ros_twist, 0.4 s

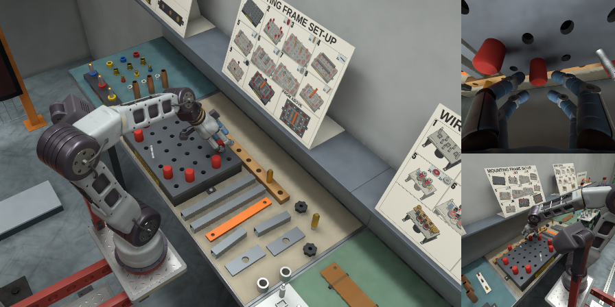R 686 40 96, 53 -14 -84, 26 97 0, 42, tips 18 -28 146, 18 29 146, -18 24 146, -18 -24 146. Base. Camera 86 -825 1161, 40 55 -73, 81 -59 0

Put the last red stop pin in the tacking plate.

twist: {linear: {x: 0.007, y: 0.017, z: 0.054}, angular: {x: 0.00, y: 0.00, z: 0.00}}
gripper: {position: 0.039}
thumb: {thumb_x: 0.000, thumb_y: 0.000, thumb_z: 0.000}
index: {index_x: 0.000, index_y: -0.004, index_z: 0.000}
middle: {middle_x: 0.000, middle_y: 0.000, middle_z: 0.000}
ring: {ring_x: 0.000, ring_y: 0.000, ring_z: 0.000}
cmd_vel: {linear: {x: 0.000, y: 0.000}, angular: {z: 0.000}}
